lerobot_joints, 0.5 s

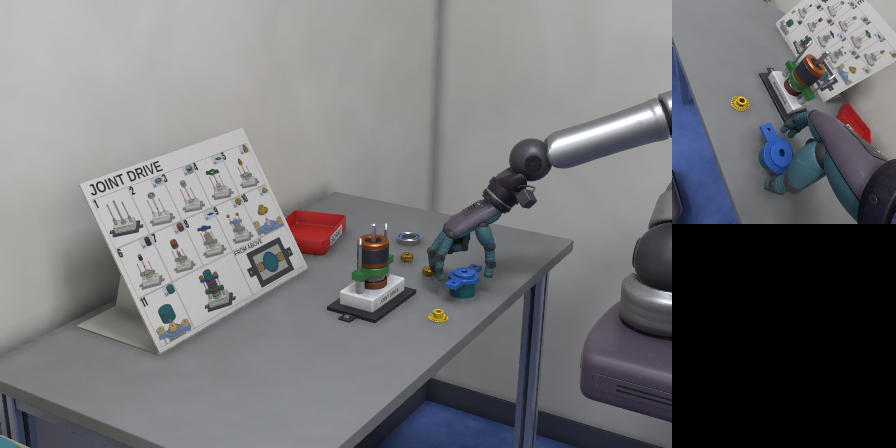R joints 90 55 89 125 -54 34 -9, 434 -46 44, 0 0 -100, 82 57 0, 74, tips 15 2 124, 24 91 126, 6 91 126, -10 41 63, -22 39 58. Torso joints 601. Base. Camera -253 1469 749, 50 -79 -35, -84 -54 0
{"j1.pos": 89.6, "j2.pos": 54.7, "j3.pos": 89.5, "j4.pos": 124.6, "j5.pos": -54.3, "j6.pos": 33.8, "j7.pos": -9.0, "grip.pos": 77, "thumb_x.pos": 15.2, "thumb_y.pos": 2.2, "thumb_z.pos": 124.4, "index_x.pos": 24.3, "index_y.pos": 91.2, "index_z.pos": 125.6, "middle_x.pos": 5.8, "middle_y.pos": 91.4, "middle_z.pos": 125.7, "ring_x.pos": -9.7, "ring_y.pos": 41.1, "ring_z.pos": 62.5, "little_x.pos": -21.6, "little_y.pos": 39.3, "little_z.pos": 57.5, "t1.pos": 600.7, "forward.pos": 0.0, "left.pos": 0.0, "turn_left.pos": 0.0}

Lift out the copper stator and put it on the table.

{"j1.pos": 92.0, "j2.pos": 53.6, "j3.pos": 97.0, "j4.pos": 121.9, "j5.pos": -48.9, "j6.pos": 40.1, "j7.pos": -10.3, "grip.pos": 77, "thumb_x.pos": 15.5, "thumb_y.pos": 1.6, "thumb_z.pos": 124.4, "index_x.pos": 24.2, "index_y.pos": 91.4, "index_z.pos": 125.6, "middle_x.pos": 5.8, "middle_y.pos": 91.6, "middle_z.pos": 125.7, "ring_x.pos": -9.7, "ring_y.pos": 40.3, "ring_z.pos": 65.7, "little_x.pos": -21.1, "little_y.pos": 39.3, "little_z.pos": 58.9, "t1.pos": 600.7, "forward.pos": -0.1, "left.pos": 0.0, "turn_left.pos": 0.0}
